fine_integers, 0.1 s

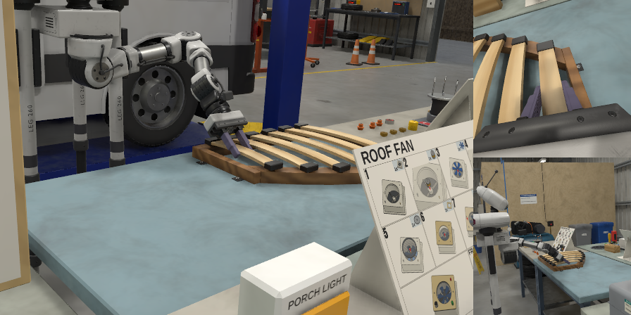R 740 181 46, 78 -1 -63, -1 -100 0, 38. Base. Camera 1738 -782 479, -69 65 -31, 67 74 6
74040,18059,4646,28281,-158,13544,3757,0,0,0

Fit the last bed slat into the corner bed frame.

74048,18053,4321,28271,-171,13557,0,-2,3,0
